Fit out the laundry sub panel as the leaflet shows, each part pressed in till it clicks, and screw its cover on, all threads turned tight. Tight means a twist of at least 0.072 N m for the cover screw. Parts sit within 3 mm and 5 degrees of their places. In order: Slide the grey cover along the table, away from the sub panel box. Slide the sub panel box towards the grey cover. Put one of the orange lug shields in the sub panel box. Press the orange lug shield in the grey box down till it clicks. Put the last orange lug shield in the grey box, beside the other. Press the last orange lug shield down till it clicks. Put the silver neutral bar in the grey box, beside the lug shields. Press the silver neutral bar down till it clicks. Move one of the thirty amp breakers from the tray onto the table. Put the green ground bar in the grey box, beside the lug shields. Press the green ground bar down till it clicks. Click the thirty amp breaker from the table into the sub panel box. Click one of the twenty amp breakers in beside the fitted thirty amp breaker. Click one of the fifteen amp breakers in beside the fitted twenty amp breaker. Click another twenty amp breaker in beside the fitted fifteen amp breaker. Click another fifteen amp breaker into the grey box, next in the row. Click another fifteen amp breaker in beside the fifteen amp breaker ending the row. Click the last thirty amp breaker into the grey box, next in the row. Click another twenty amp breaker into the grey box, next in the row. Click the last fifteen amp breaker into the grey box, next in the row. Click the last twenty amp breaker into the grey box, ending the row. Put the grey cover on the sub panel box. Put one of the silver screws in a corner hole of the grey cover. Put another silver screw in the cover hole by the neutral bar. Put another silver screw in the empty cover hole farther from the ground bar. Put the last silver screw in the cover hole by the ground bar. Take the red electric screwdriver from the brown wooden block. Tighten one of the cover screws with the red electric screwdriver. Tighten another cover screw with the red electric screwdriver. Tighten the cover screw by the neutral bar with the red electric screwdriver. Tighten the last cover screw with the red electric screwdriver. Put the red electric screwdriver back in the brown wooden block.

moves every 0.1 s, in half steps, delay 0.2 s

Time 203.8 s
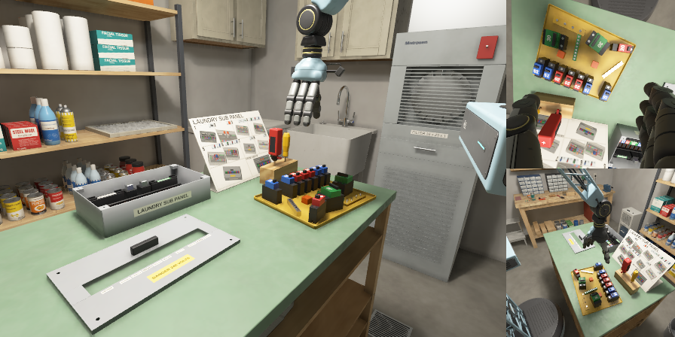C518 R550530490500600500451500413152t500408676i530590678m500590678r470590678e608380431

hold
Ri500503499r500503499
Ri500513494r500513494
Ri500520490r500520490
Ri500528482r500528482
Ri500522485r500522485
Ri500515489r500515489
Ri500508494r500508494
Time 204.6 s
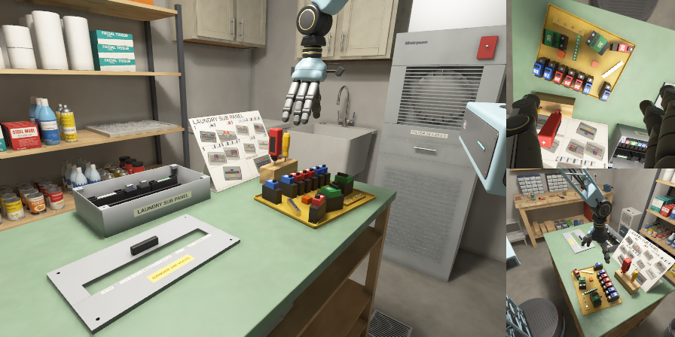C518 R550530490500600500451500413152t500407676i530617663m500590678r470617663e608380431

hold
hold
R492504493500498500500t500504500m500497500
R479508484500492500500t500507500m500493500
R459516469500486500500t500510500m500490500
R441524455500478500500t500511500m500489500
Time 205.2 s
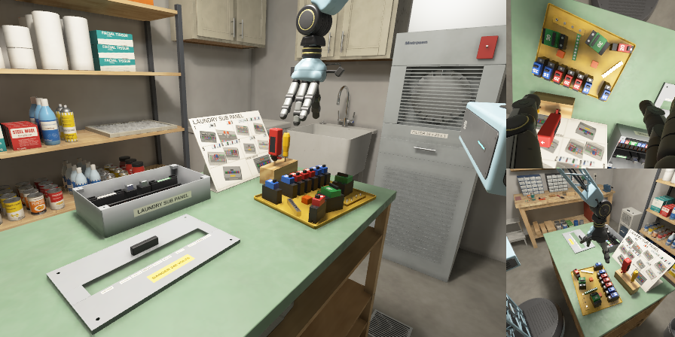C518 R549531489500600500453500412152t500411676i530624658m500587679r470624658e607380431

R422532439500472500500t500510499m500490499
R408538428500466500500t500508499m500490499
R400542421500464500500t500507499m500490499
R396542420500462500500t500506500m500489500
R396542420500462500500t500507500m500489500
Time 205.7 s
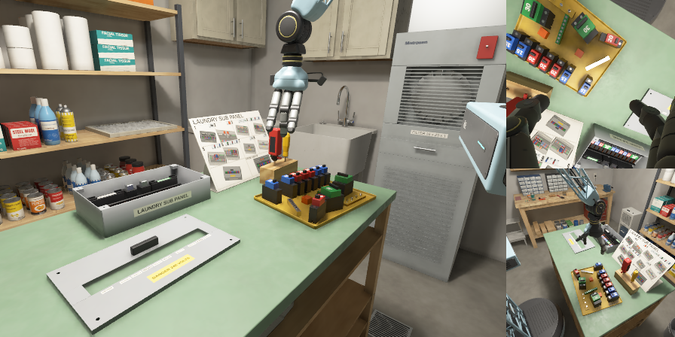C518 R529539474500600500477500403122t500425676i530624658m500570678r470624658e595385433

R396542420500462500500t500507500m500488500
R397542421500462503500t500508500m500488500
R398542418500462503500t500509500m500488500
R399542420500464503500t500509500m500488500
R396542420500464500500t500509500m500488500
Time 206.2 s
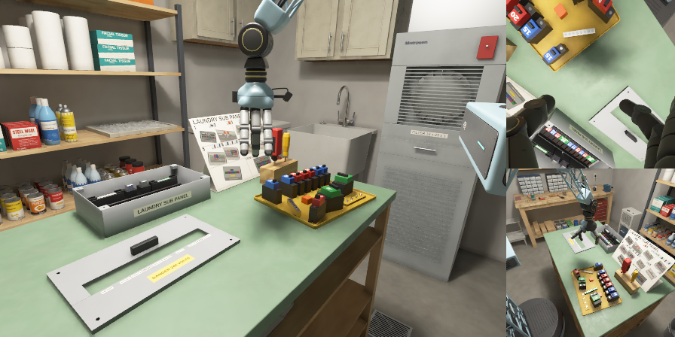C518 R502550454500600500510500401096t500434676i530624658m500553678r470624658e576394435

R396542422500462500500t500509500m500488500
R397542421501462502500t500509500m500488500
R399542420500462503500t500510500m500488500
R398542418500464503500t500509500m500488500
R396542420501464502500t500510500m500489500
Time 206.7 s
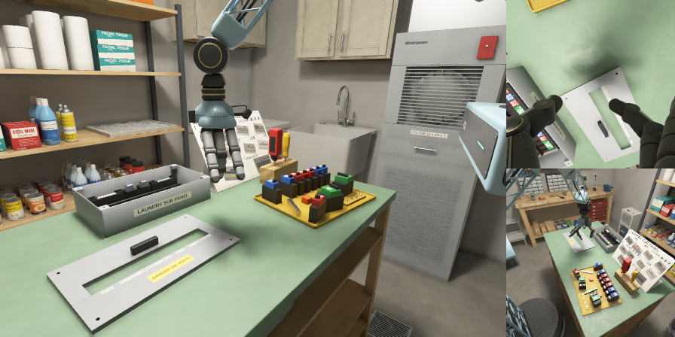C518 R473562432501600500545499411063t500448676i530624658m500534678r470624658e555408433

R394542421501462502500t500511500m500496500
R399542420500462503500t500512500m500496500
R403544425500464503500t500512500
R416542434500470503500t500512500
R432540447501476502500t500512500
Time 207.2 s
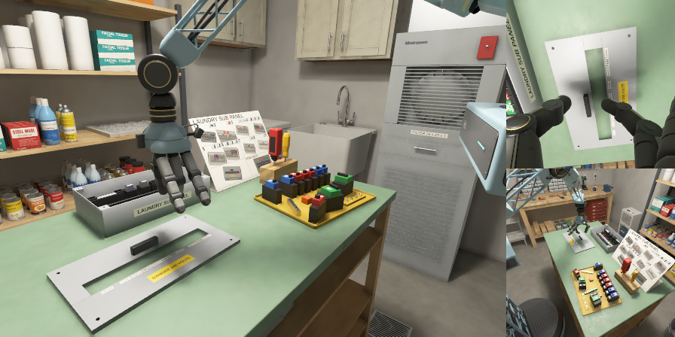C518 R450572414501600500569499428042t500461676i530624658m500526678r470624658e535426427

R455532467501484502500t500504499i500500499m500492498r500500499
R479526484t500514495i500497502m500476491r500497502
R493514495500496503500t500502500i500501498m500501501r500501498
R499506498t500504499i500504497m500499500r500504497
Rt500498502i500505496m500514505r500505496
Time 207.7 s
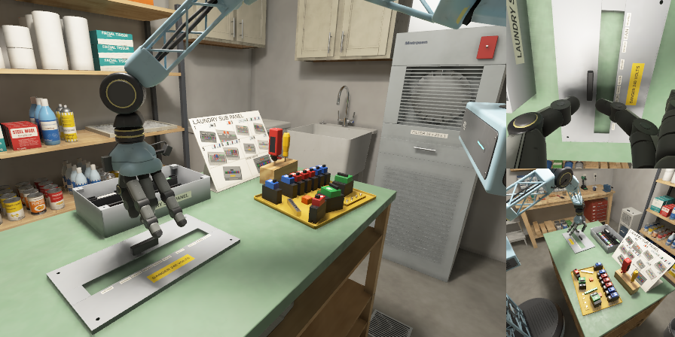C518 R440579406501600500578500437012t500475674i530618663m500511673r470618663e527437423

Ri500505496r500505496
Ri500503497r500503497
R501502502
R501514502
R501528504i500504497r500504497
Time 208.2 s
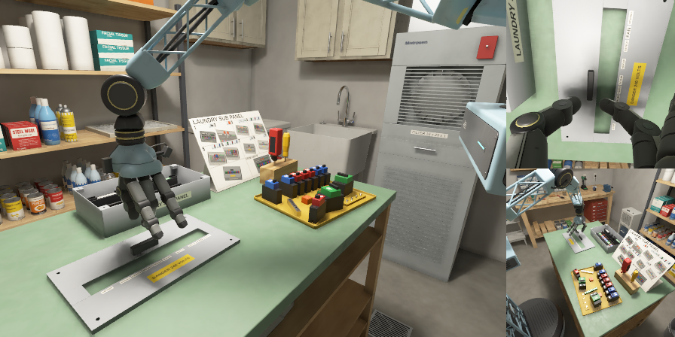C518 R440580406500600500578500438028t500473676i530622660m500524678r470622660e527436423

R502550506
R502564506i500503497r500503497
R504566505i500501499r500501499
R503554503
R503536503
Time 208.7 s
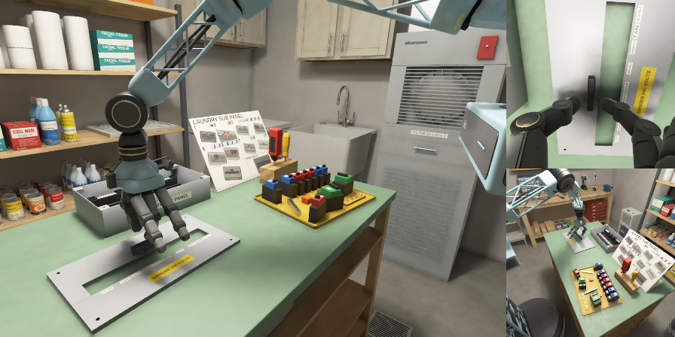C518 R440593407500600500578500437028t500473676i530625656m500524678r470625656e523445424

R501522502
hold
hold
Rm500499500
Rt500503500m500496500
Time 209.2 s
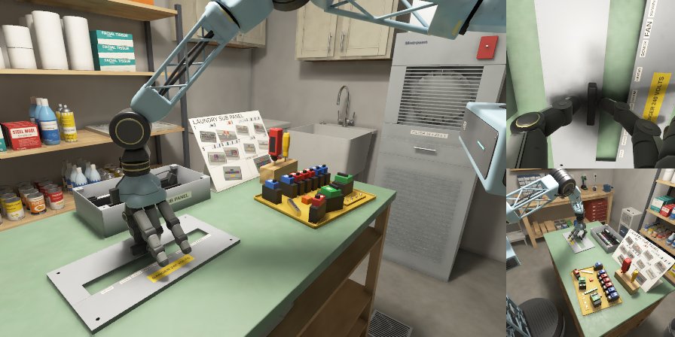C518 R440597407500600500578500437028t500473676i530625657m500524678r470625657e522448424

Rt500505500m500495500
Rm500495500
Rt500505500m500495500
Rt500505500m500495500
Rm500495500
Rt500504500m500499500
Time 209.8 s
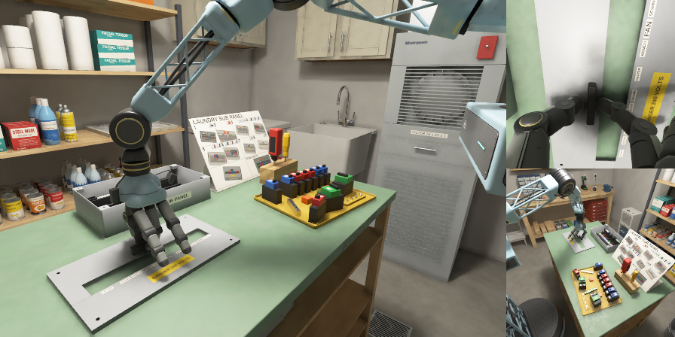C518 R440597407500600500578500437017t500478676i530625657m500518678r470625657e522448424

Rt500504500
Rt500504500
Rt500502500
Rt500512495i500496503m500478490r500496503
Rt500523488i500493506m500460478r500493506
Rt500531482i500493506m500450467r500493506
Ri500492506m500452468r500492506
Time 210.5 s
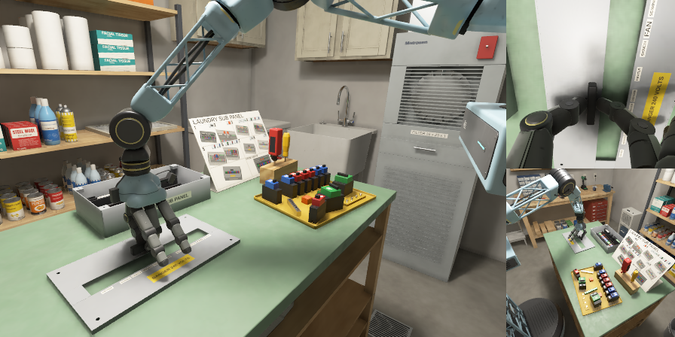C518 R440597407500600500578500437009t500484675i530623658m500516678r470623658e522448424

Ri500492506r500492506
Rt500530483i500492506r500492506
Ri500492505r500492505
Ri500492505r500492505
Ri500492505r500492505
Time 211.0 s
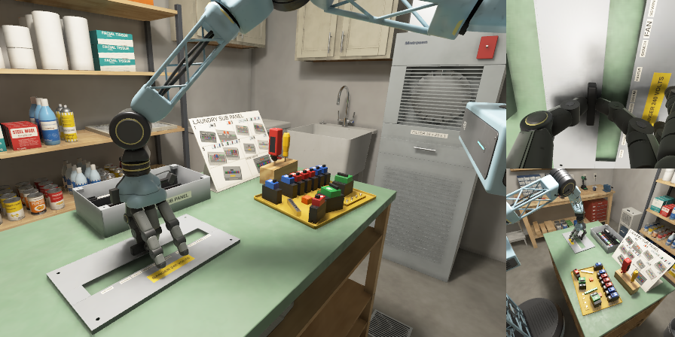C518 R440597407500600500578500437007t500485675i530610668m500515677r470611668e522448424

Ri500492505r500492505
Ri500492505r500492505
R500496500
hold
hold
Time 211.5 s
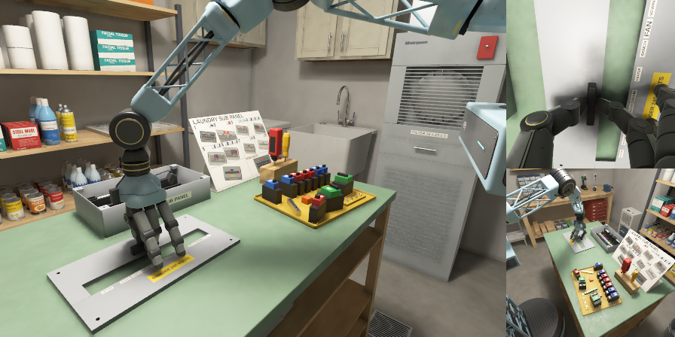C518 R440597407500600500578500437007t500485675i530600674m500515677r470600674e522448424

R505496496
R511496491
R522496482
R530496473
R539496466
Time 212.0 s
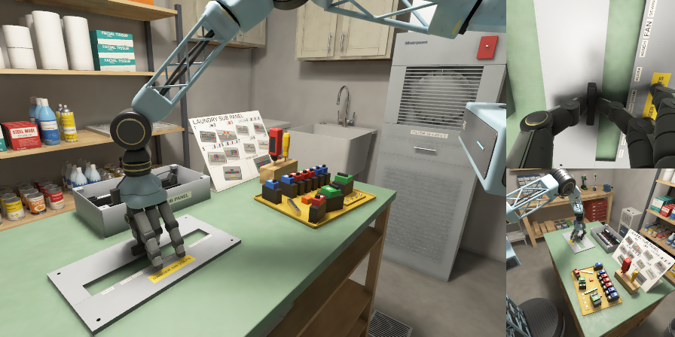C518 R442597406500600500578500437006t500485675i530598676m500515677r470598676e522447423

R545496461
R554496456
R561496451
R565496447
R565496447
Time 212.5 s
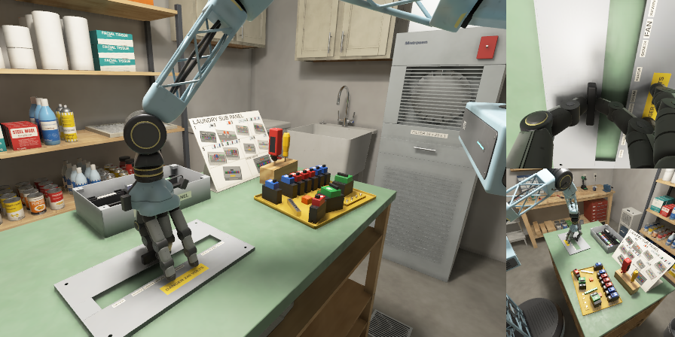C518 R453597396499600500578500437006t500485675i530598676m500515677r470598676e523439419

R562496447
R561496451
R555496453
R548496461
R539496468
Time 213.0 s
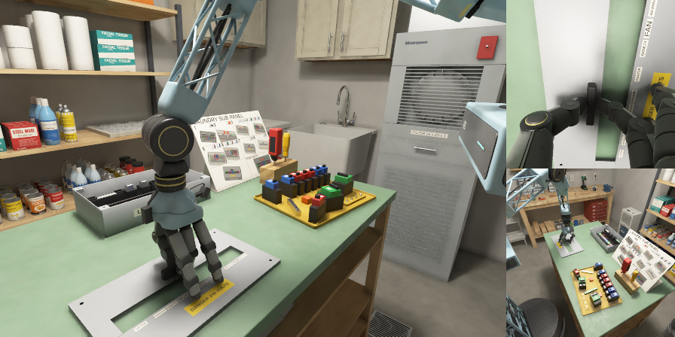C518 R468597383499600500578500437006t500485675i530598676m500515677r470598676e523430409

R531496475
R523496481
R514496489
R508496494
hold
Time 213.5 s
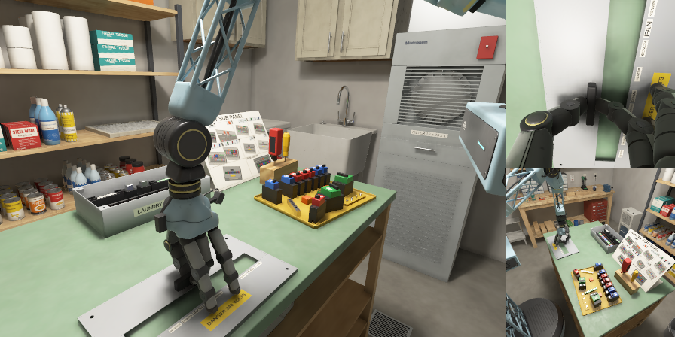C518 R475597378500600500578500437006t500485675i530598676m500515677r470598676e523426404

hold
hold
Rt500516493m500474488
R500492497t500499500m500499500
R500474497m500501500
R497456500t500501500m500499500
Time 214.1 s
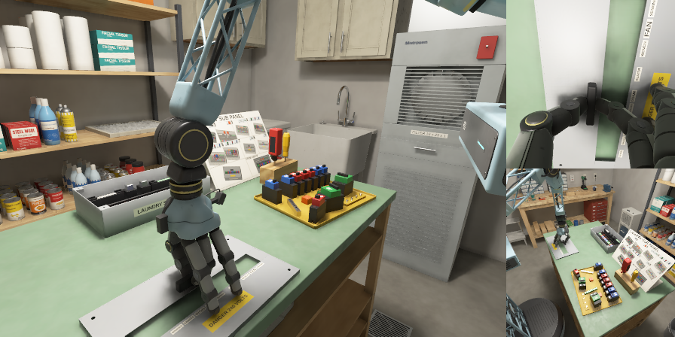C518 R475597377500600500578500438008t500484675i530598676m500515678r470598676e523426404

R493458513t500502499m500499499
R485476533t500498500i500508496m500502500r500508496
R473482555t500493500i500515491m500506500r500515491
R462476574t500491501i500518488m500508501r500518488
R453466595500502500500m500506500
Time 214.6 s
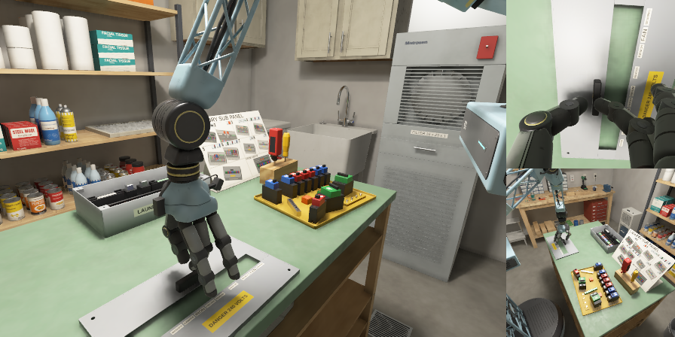C518 R472589383500600500578500438012t500482675i530604672m500517678r470604672e528422409

R443462608i500511492r500511492
R438458614500502500500i500509492r500509492
R440458616i500507494r500507494
R442458616500502500500t500499500i500505496r500505496
R441460615
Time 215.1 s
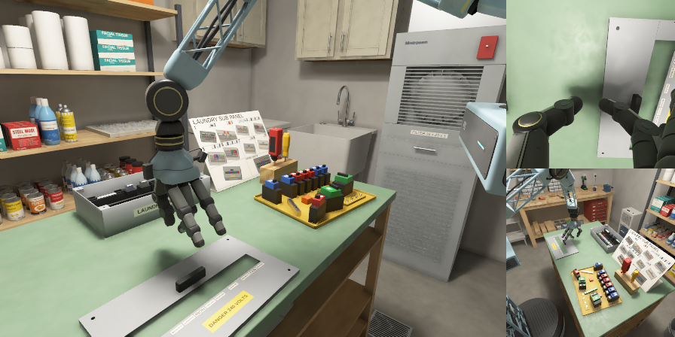C518 R459579409500600500577500437024t500475676i530622659m500523678r470622659e535426427

R440460616501504502500
R440460613
R441460612
R445464607500502500500
R451474592
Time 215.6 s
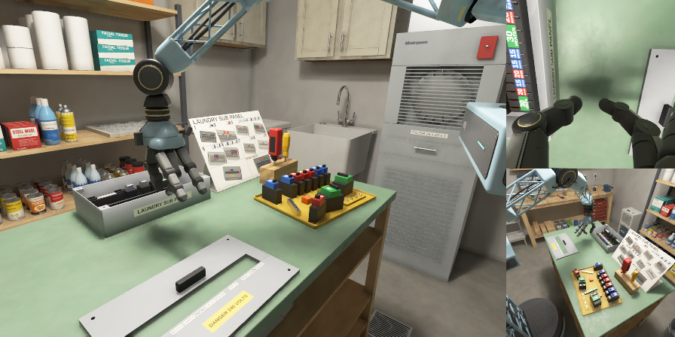C518 R444569438500600500576500435025t500475676i530625657m500523678r470625657e538434438

R461488573501502502500
R477502545
R488508523
R498510507
hold
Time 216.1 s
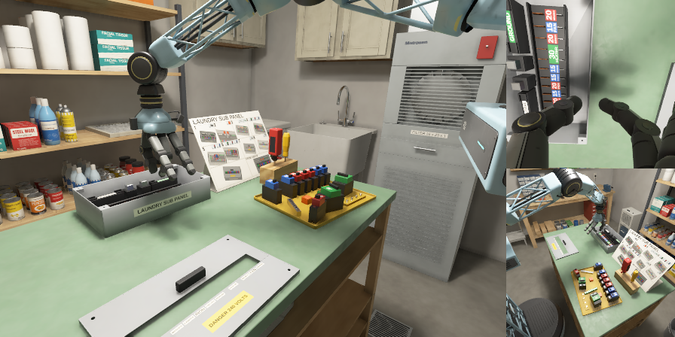C518 R436566454500600499576499434025t500474676i530625657m500523678r470625657e536443441

R500498500
R500498500
hold
hold
hold
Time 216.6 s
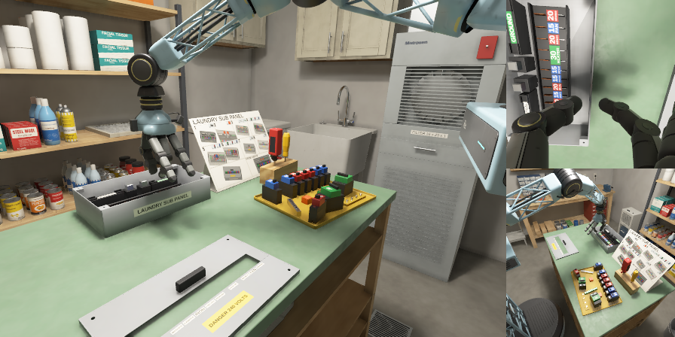C518 R435567454500600500575500434025t500474676i530625657m500523678r470625657e536443441

hold
R500502500
hold
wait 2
R502510499
R502526499
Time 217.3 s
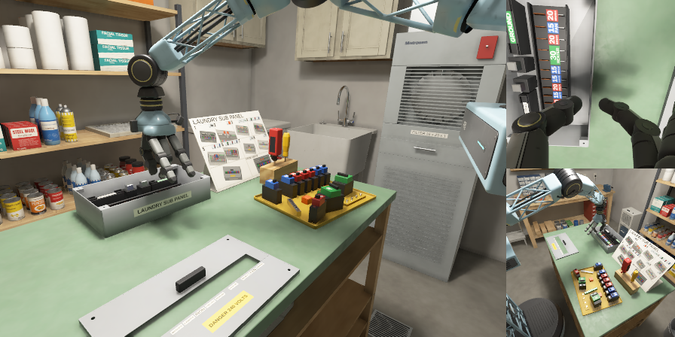C518 R435567454500600500575500434025t500474676i530625657m500523678r470625657e536443441

R503550500
R501562502
R502564499
R502554499
R502540499
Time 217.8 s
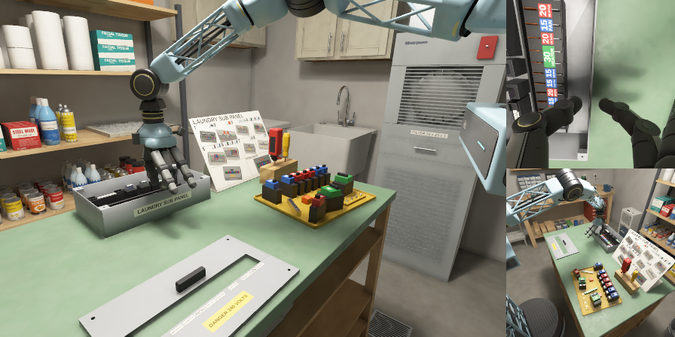C518 R436579455500600500575500434025t500474676i530625657m500523678r470625657e534450442

R500524500
hold
hold
hold
Rt500504500m500497500
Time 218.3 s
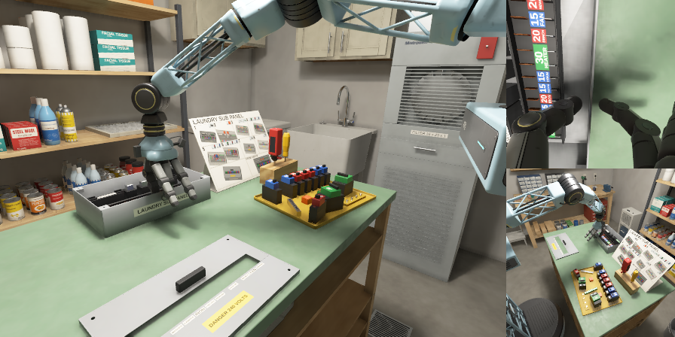C518 R436585454500600500575500434025t500474676i530625657m500523678r470625657e533453442

Rt500505500m500495500
Rt500505500
Rt500505500m500495500
Rt500505500m500495500
Rt500505500m500495500
Rt500505500m500495500
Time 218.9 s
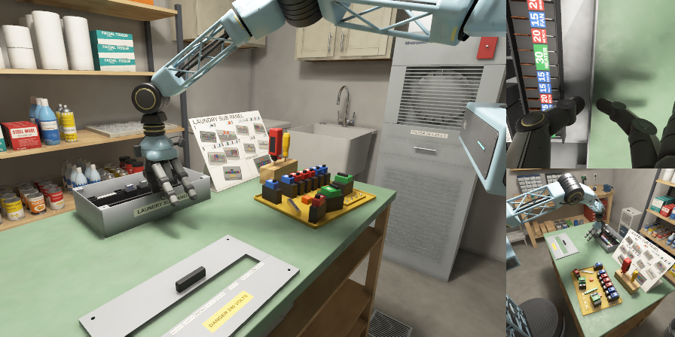C518 R436585454500600500575500434014t500480676i530625657m500518678r470625657e533453442

Rt500505500m500495500
Rt500505500m500495500
Rt500505500m500495500
Rt500505500m500499500
Rt500511495i500498501m500482491r500498501
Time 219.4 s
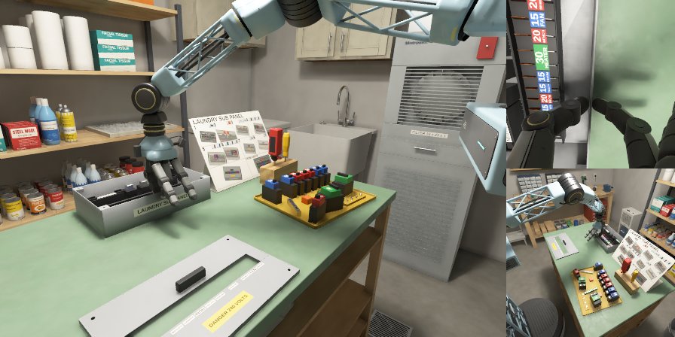C518 R436585454500600500575500434001t500487676i530625657m500511678r470625657e533453442

Rt500522487i500495504m500465478r500495504
Rt500531480i500493506m500453465r500493506
Ri500492506m500454467r500492506
Ri500492506r500492506
Ri500492506r500492506
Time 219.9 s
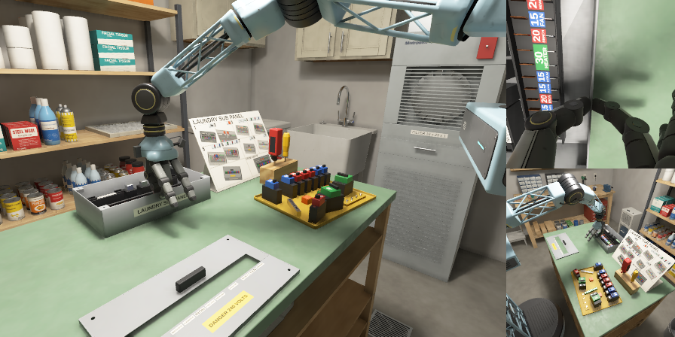C518 R436585454500600500575500434000t500490675i530616664m500509677r470616664e532454442

Ri500492505r500492505
Ri500492505r500492505
Ri500492505r500492505
Ri500492505r500492505
Ri500492505r500492505
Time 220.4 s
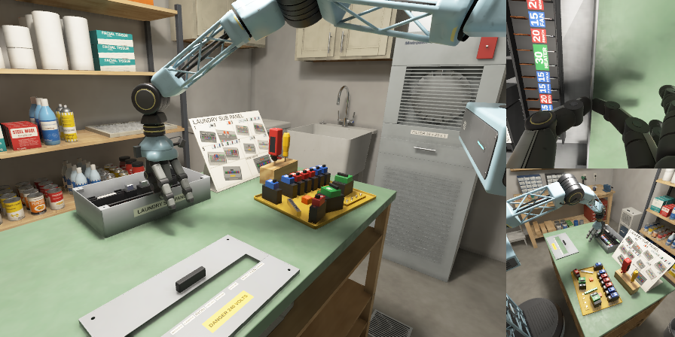C518 R436585454500600500575500434000t500490675i530606670m500509677r470606670e532454442

R500494500
hold
hold
R506494495
R511494488
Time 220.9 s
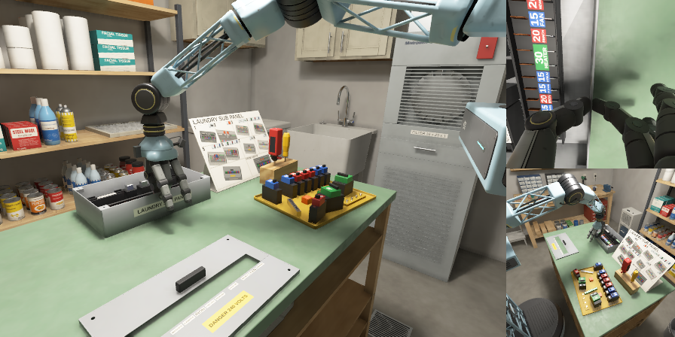C518 R436585454500600500575500434000t500490675i530598675m500509677r470598675e532454442

R521494478
R530496468m500457469e514474504
R540496457
R545496451
R550496447
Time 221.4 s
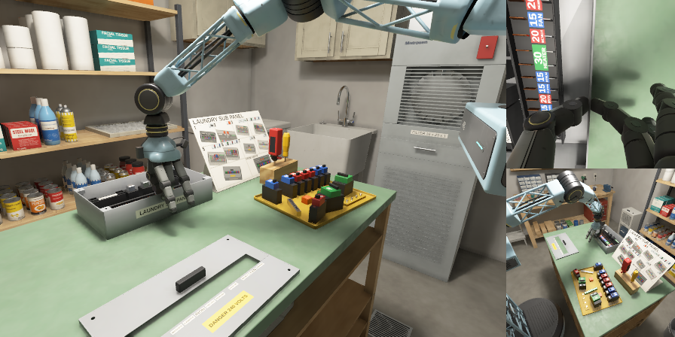C518 R440585450500600500575501434000t500488675i530598675m500507677r470598675e535449442

R554496443
R556496442
R555496440
R555494440
R555494440
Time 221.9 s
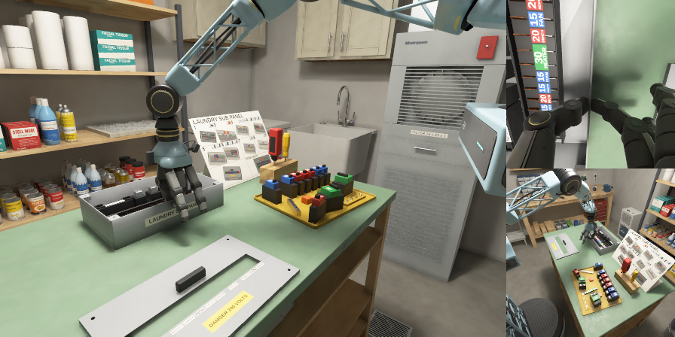C518 R453585436499600501575501434000t500488675i530598675m500507677r470598675e538438439

R554496443
R554496443
R551494446
R546494449
R538496458t500533480m500458470
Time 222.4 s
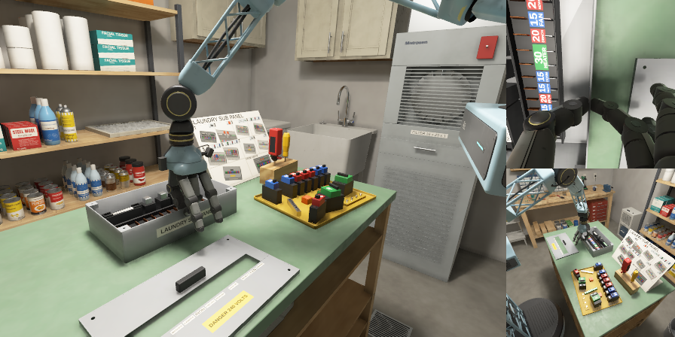C518 R464585425499600500576501435000t500488675i530598675m500507677r470598675e539428435

R532494466
R524494473
R518496481
R511494488
hold
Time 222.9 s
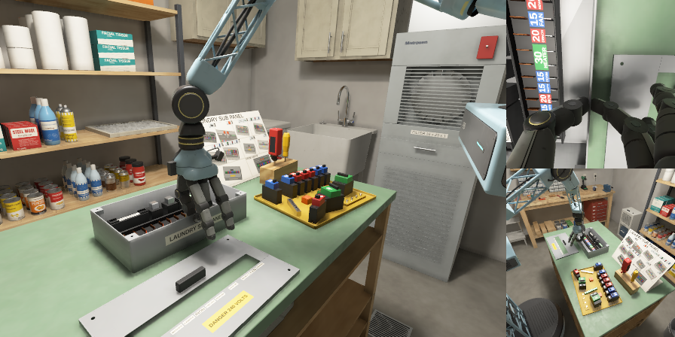C518 R470585418500600500576501434000t500488675i530598675m500507677r470598675e539424431

hold
R502498499500500500500
hold
hold
hold
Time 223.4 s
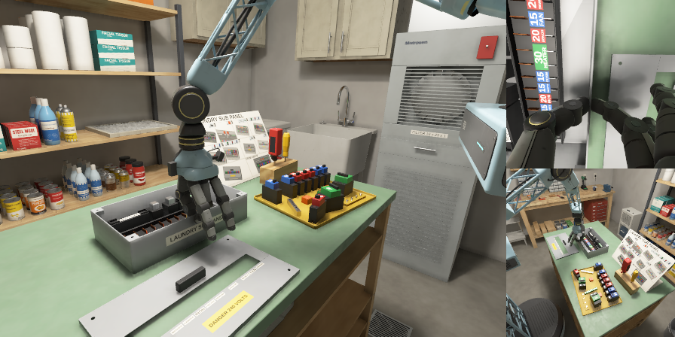C518 R470585418500600500576500435000t500488675i530598675m500507677r470598675e539424431

R500500500
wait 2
Rt500532480m500458470
Rt500522487m500469481
Rt500506497m500491496
Rt500498500m500501500
Rt500498500m500501500
Rm500501500
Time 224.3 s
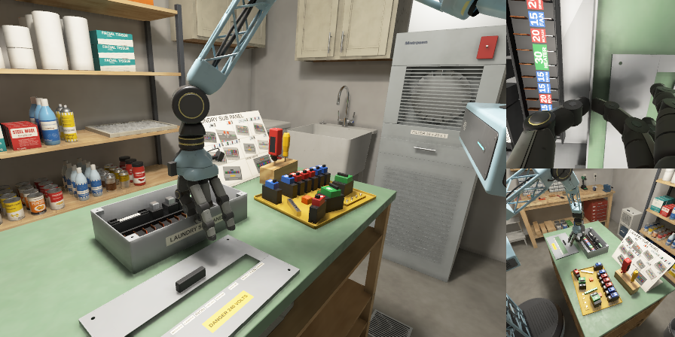C518 R470585418500600500576500434000t500487675i530598675m500510677r470598675e539424431

Rt500499500m500501500
Rt500497500m500503500
Rt500492500i500510494m500508500r500510494
Rt500489500i500515491m500511500r500515491
Ri500520487m500510501r500520487
Rt500494501i500515489r500515489
Ri500511491r500511491
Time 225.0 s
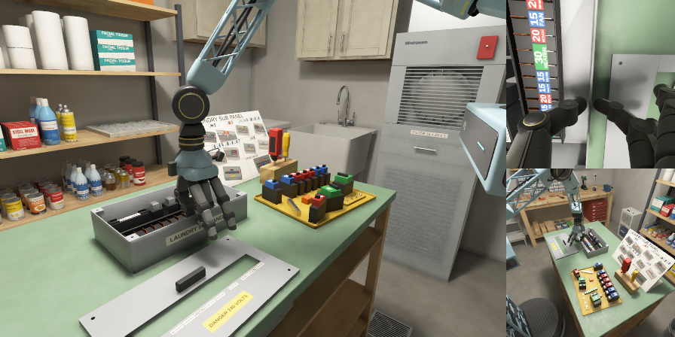C518 R470585418500600500576500435019t500477675i530612667m500520678r470612667e539424431

R502494499i500507494m500502500r500507494
R505472496
R509454495t500499500i500503497m500502500r500503497
R514452504499504498500t500495500m500505500
R523462515499510498500t500492500m500508500
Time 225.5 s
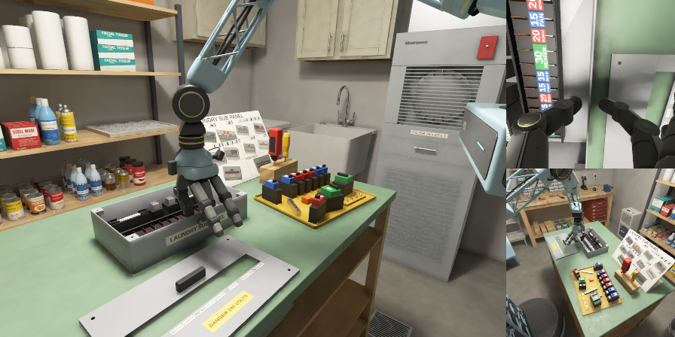C518 R470582418500600500575501434026t500474676i530624658m500523678r470624658e542421431

R535462536497522497500t500489500m500511500
R556456553497532497500t500488500m500512500
R574446569496540495500t500487500m500512500
R586444580496546495500t500487500m500512500
R589442585495550494500t500487500m500512500
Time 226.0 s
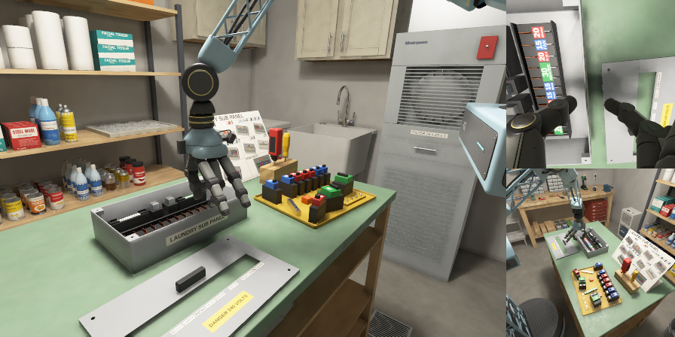C518 R479571425501600499563499422049t500463676i530624657m500536678r470624657e553410434

R591442583495550494500t500487500m500512500
R589442585497550493500t500487500m500512500
R589442585498550491500t500487500m500512500
R589442585497550490500t500487500m500512500
R589442585498550491500t500488500m500512500
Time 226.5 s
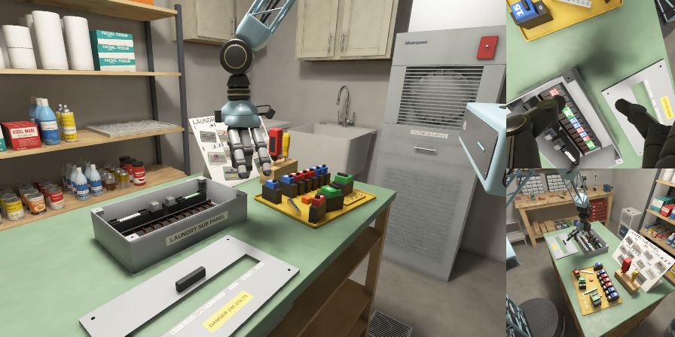C518 R504554448504600494520494402088t500443676i530624657m500555678r470624657e575397438

R589444585498550491500t500488500m500512500
R590444582498548491500t500487500m500512500
R588442583498548488500t500488499m500510499
R589442585498550488500
R589442585500550490500t500496499
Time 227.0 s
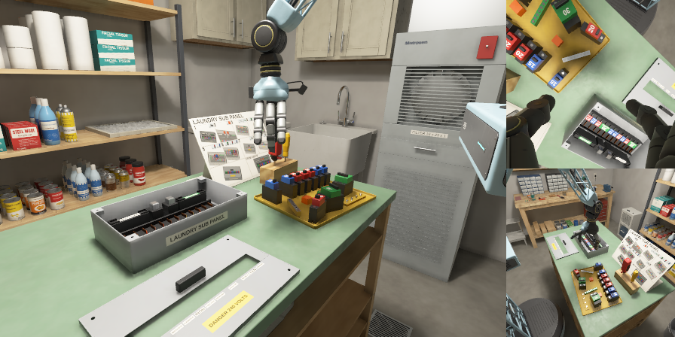C518 R527540469508599490476492403123t500426676i530624657m500573679r470624657e592388436

R589442585501548489500m500501500
R589444585501548489500
R584446581501546489500t500499500
R575452570501540489500
R562460558500532490500
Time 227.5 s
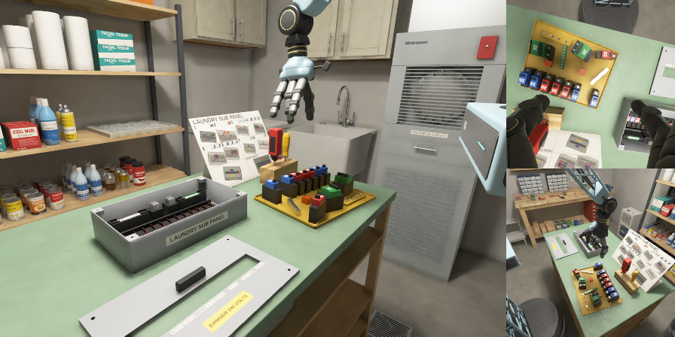C518 R548527488510599487440495420129t500423676i530624657m500575678r470624657e603383434

R543472540499524493500
R526484525501514494500
R513492513502506496500
hold
hold
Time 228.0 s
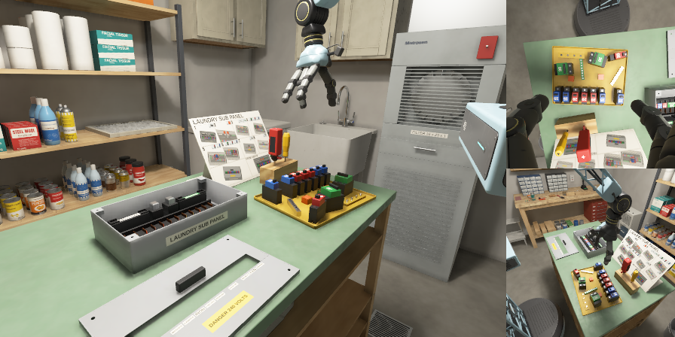C518 R560519499513598484424499435130t500422676i530624657m500575678r470624657e605383434

hold
hold
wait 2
R499502498
hold
R500502500
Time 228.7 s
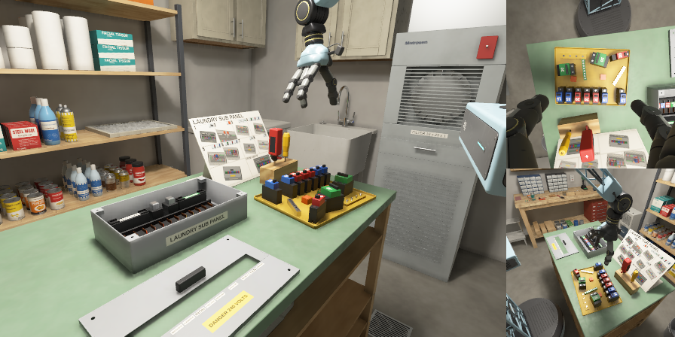C518 R560519499514598484424500436130t500422676i530624657m500575678r470624657e605383434

hold
hold
R499500498500502500500t500501500m500499500
R499500498502508499500t500505500m500496500
R497502497502518496500t500508500m500492500
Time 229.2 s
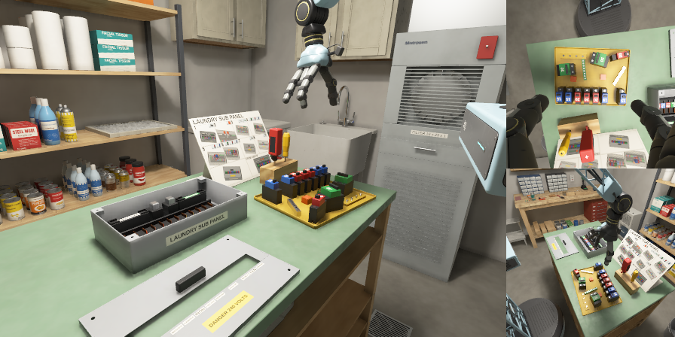C518 R560519499513598484423500436129t500422676i530624657m500575678r470624657e605383434

R498512494504530492500t500511500m500490500
R495524491505542491500t500510500m500489500
R495538491507554487500m500488500
R496546488509564485500t500506500m500488500
R494552487510568484500t500506500m500488500
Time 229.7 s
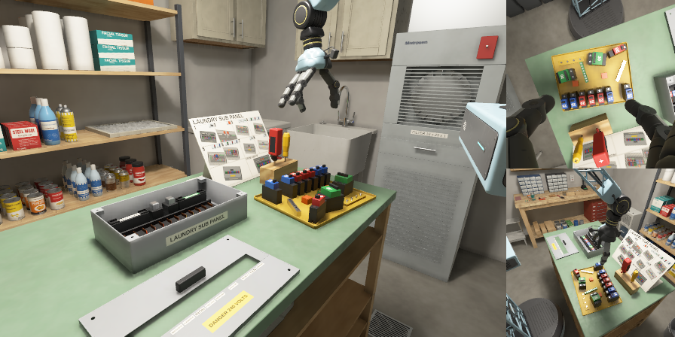C518 R560523498515597483408508462105t500433676i530624657m500562678r470624657e600384434

R494550487512568483500t500507500m500488500
R493550488512568483500t500508500m500488500
R493550488512570483500t500509500m500488500
R494550489515570483500t500509500m500488500
R496550488515570483500t500509500m500488500
